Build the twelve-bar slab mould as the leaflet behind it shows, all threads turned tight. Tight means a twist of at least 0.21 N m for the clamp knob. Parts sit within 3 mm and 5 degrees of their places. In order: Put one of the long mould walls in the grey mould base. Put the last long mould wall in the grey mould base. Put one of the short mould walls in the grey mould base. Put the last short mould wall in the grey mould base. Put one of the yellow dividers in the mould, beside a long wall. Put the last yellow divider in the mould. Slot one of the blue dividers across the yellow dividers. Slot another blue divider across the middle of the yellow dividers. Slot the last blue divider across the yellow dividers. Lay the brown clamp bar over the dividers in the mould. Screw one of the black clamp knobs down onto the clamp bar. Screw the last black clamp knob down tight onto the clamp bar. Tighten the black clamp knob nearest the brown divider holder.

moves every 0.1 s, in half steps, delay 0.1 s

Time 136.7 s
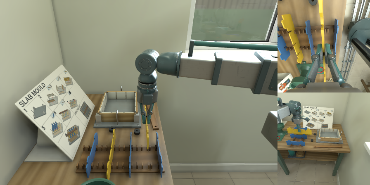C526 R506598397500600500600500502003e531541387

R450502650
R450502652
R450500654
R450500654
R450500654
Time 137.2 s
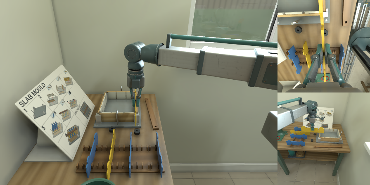C526 R496598428500600500600500502003e519541414

R450500654
R450500652
R453500644
R457506633500498500500
R465526607
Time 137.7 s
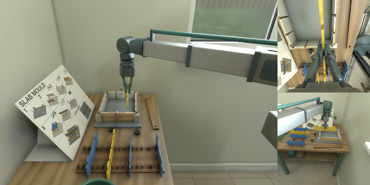C526 R485598460500600500600500502003e507541443

R473550581
R483562547
R491558522
R499538506
hold
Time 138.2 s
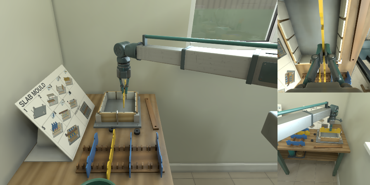C526 R480608473500600500600500502003e501549459

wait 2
R500500500
hold
R500504500500502502506
R498510498
R498516498
R498520498500500502500
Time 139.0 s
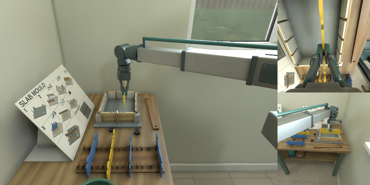C526 R481610473500600500600500502003e501551459

R500520500
R502520500
R502526500
R500540500
R500552500
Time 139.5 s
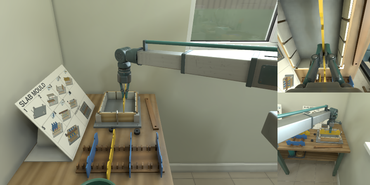C526 R481613473499600500600501502004e501555458

R500558500
R500554500
R500542500
R500528500
hold
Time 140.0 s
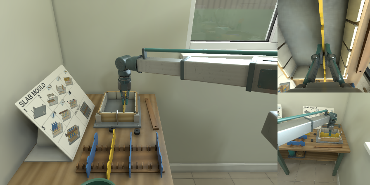C526 R480625473499600500600501502004e501565458

hold
hold
R500502500500500500510
hold
hold
hold
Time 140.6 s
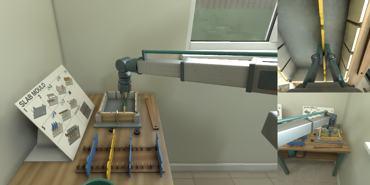C526 R481626473499600500600501502005e501566458

hold
hold
R500488500
R500470500
R500440500500500498500
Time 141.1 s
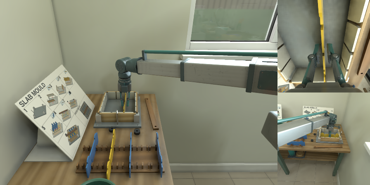C526 R481626473499600500600501502016e501566458

R500412498
R497398484
R498404462
R494428428500500498503
R493460396
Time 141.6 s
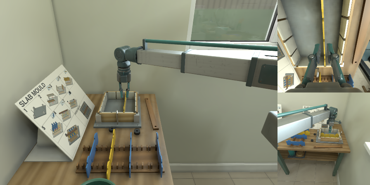C526 R480610471499600500600501502016e501551456

R489482370
R490496354
R489500344
R488500338
R488500338
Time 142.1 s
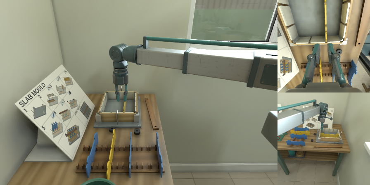C526 R479604445500600500600500502019e500547433

R488500338
R488500338
R488500338
R488500342
R490500352
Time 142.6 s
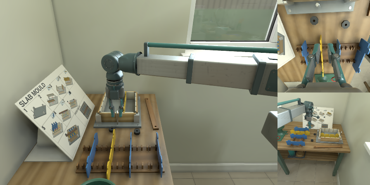C526 R476604411500600500600500502019e499547403

R491512370
R493532394
R494550426
R497556458
R497546484
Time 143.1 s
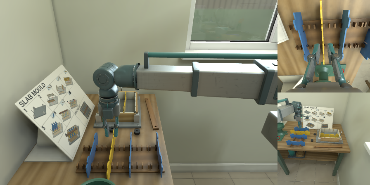C526 R474609385500600500600500502019e499550380

R499528496
hold
hold
hold
R500516500
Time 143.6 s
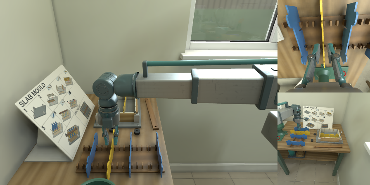C526 R474614383500600500600500502019e498555378

R498534500
R498552500
R498560500500500502500
R498554500
R500544500500500502481
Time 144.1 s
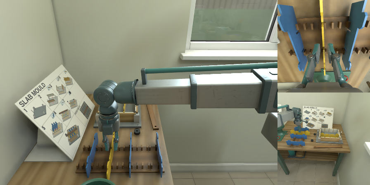C526 R474623383500600500600500502019e498561378

R500526500
hold
hold
hold
hold
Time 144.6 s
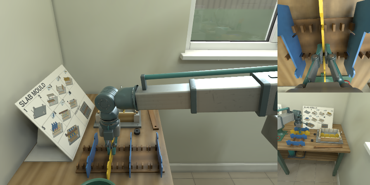C526 R474627383499600500600501502003e498566378

R500496500
R500480500
R500456500
R500422500
R500394500
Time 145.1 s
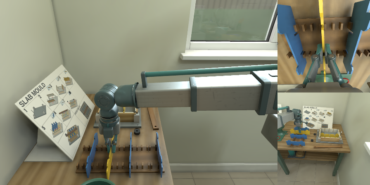C526 R474623383499600500600501502003e499564378

R499380504
R498382514
R497406543
R494434574
R489466607
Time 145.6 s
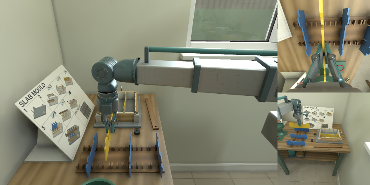C526 R474601387499600500600501502003e499545380

R487484632
R485496646500500498500
R487500654
R485500656
R487502656
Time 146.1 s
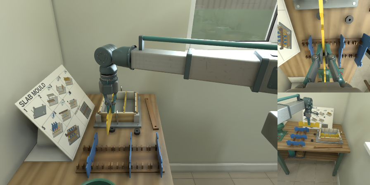C526 R471598411500600499600500502003e495541404

R487500656
R487500656
R485500656
R485500654
R485502646
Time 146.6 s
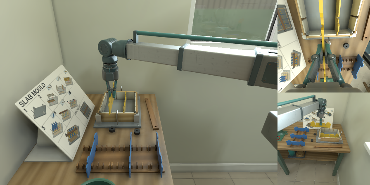C526 R468598444500600499600500502003e490541433

R489506633
R491528607
R495550580
R495562545
R497556521
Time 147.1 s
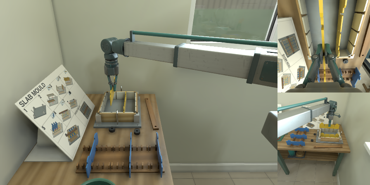C526 R465603471500600499600500502003e486544457

R499538504
hold
hold
R500500500
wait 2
R500506500500500500506
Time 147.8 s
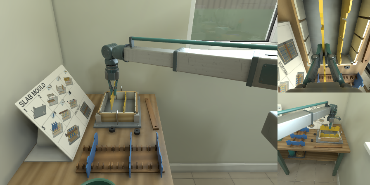C526 R465609473500600500600500502003e486551459

R498512502
R498518502
R498520502500500502500
R500520500
R500522500
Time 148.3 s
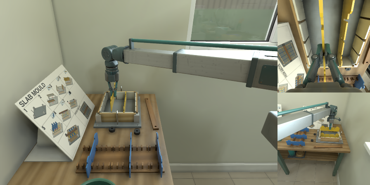C526 R465612473500600500600500502004e486553459

R500534500
R500546500
R500556500
R500556500
R500548500
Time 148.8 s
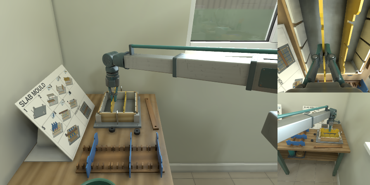C526 R465620473499600500600501502004e486560459

R500536500
hold
hold
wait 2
R502502500500500500510
hold
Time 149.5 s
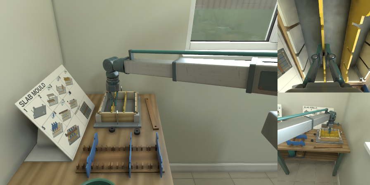C526 R465626473499600500600501502004e486566459

hold
hold
hold
hold
R500488498
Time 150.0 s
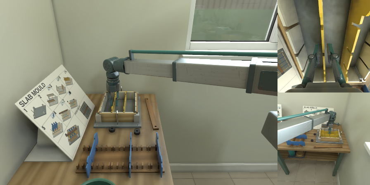C526 R465626473499600500600501502016e486566459

R498468500
R498438498
R500410498500500498500
R499398484
R496406460
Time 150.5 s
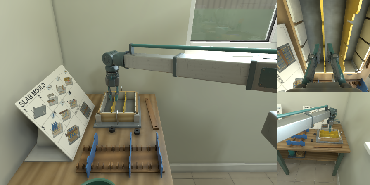C526 R465616473500600500600500502016e486559459

R492430426500500500503
R489462394
R487484370
R484496353
R483500345
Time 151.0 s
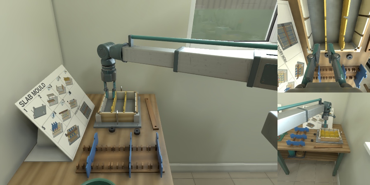C526 R463605454500600500600500502019e485547445

R482500339
R483500337
R483500337
R484500339
R482500339
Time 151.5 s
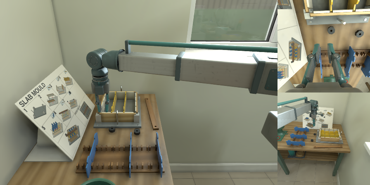C526 R460605421500600500600500502019e483547415

R482500343
R484500351
R487512368
R489532394
R492548426
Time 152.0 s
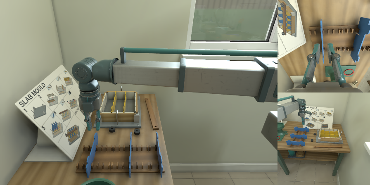C526 R456605390500600500600500502019e481547387

R495556458
R497544482
R499528496
hold
hold
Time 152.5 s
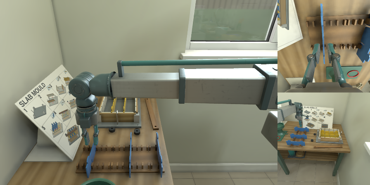C526 R456614383500600500600500502019e480555378

hold
R500518500
R500536500
R498554500
R498560500
R498554500
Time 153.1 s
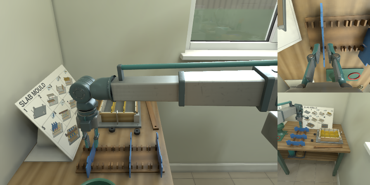C526 R456619383500600500600500502019e480559378

R500542500500500500481
R500526500
hold
hold
hold
